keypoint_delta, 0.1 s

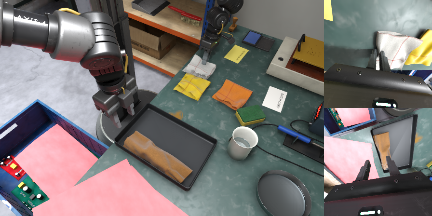R -108 532 378, 9 99 -6, 60 0 80, 45. L 207 725 843, -12 98 -17, -56 -21 -80, 10. Base. Camera 741, 0 79 61, 100 0 0

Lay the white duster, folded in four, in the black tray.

R500500500500500500500500500 L499500499503501503498500496 B500500500
